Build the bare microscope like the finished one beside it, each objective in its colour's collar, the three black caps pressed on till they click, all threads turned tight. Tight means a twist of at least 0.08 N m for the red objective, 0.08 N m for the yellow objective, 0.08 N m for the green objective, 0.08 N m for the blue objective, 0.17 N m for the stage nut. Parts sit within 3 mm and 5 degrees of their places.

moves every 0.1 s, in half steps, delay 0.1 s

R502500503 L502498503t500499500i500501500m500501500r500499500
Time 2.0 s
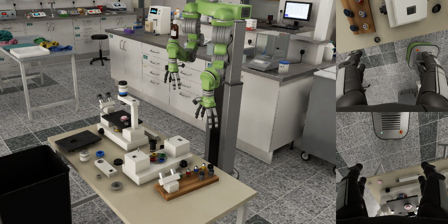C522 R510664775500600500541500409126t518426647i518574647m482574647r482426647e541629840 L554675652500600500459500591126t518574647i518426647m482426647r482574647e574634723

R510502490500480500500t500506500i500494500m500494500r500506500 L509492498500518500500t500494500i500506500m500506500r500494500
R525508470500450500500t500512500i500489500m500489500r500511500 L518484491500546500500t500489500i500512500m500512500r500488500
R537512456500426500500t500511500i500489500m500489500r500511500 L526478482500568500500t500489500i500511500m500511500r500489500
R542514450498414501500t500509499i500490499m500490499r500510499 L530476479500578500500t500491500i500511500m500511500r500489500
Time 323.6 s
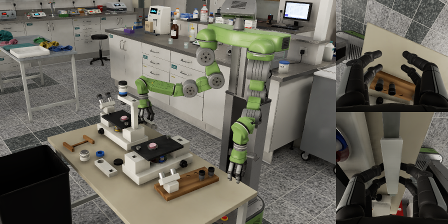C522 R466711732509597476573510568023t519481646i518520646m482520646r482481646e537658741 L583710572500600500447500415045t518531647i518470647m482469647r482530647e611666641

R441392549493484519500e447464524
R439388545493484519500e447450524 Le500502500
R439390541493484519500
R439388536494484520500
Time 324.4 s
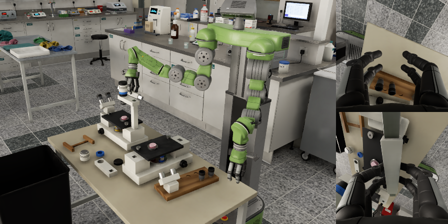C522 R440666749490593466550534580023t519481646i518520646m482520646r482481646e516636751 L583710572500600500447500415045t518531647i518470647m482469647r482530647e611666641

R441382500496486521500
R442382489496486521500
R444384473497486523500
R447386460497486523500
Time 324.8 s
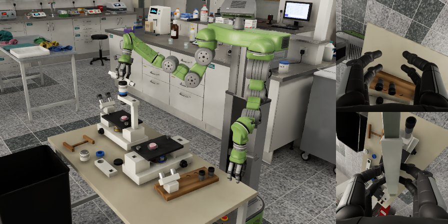C522 R427643749480590462536543583023t519481645i518520646m482520646r482481646e505622754 L583710572500600500447500415045t518531647i518470647m482469647r482530647e611666641

R456394441497486523500
R464402420497486523500e468466473
R475418401498488525500e477484460
R488434387498488525500e489500450
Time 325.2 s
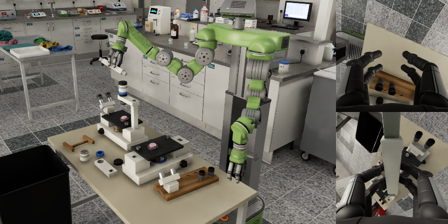C522 R416622738471586458520549585023t519481645i518520646m482520646r482481646e497611752 L583710572500600500447500415045t518531647i518470647m482469647r482530647e611666641

R503456376498488525500
R516472370497486523500
R527490371499486522500
R538504375500488524500
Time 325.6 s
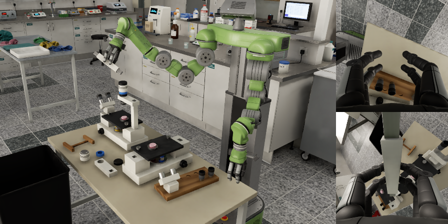C522 R415612713462580454504551586023t519481645i518520646m482520646r482481646e496614741 L583710572500600500447500415045t518531647i518470647m482469647r482530647e611667641

R547522380500488524500
R553532384499488522500
R558544390501488522500
R561552398502488523500
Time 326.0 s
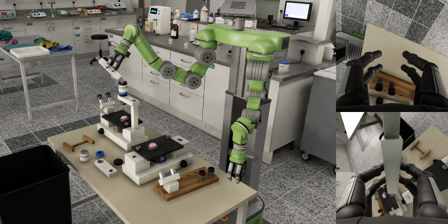C522 R423616688453573451488550586023t519481645i518520646m482520646r482481646e503628728 L583710572500600500447500415045t518531647i518470647m482469647r482530647e611667641

R565562405502488523500
R565568411501490522500
R566576418500492515500
R567582424500494509500
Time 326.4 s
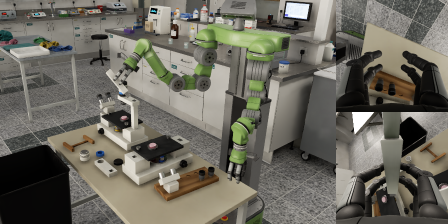C522 R435628667445566448474546585023t519481645i518520646m482520646r482481646e516645720 L583710572500600500447500415045t518531647i518470647m482469647r482530647e611667641

R565588431500496504500
R563594436
R562596443
R560598449
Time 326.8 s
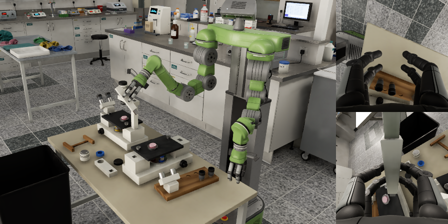C522 R448647652443563447470544585023t519481645i518520646m482520646r482481646e530659718 L583710572500600500447500415045t518531647i518470647m482469647r482530647e611667641

R551586457
R539568469
R521538484
hold
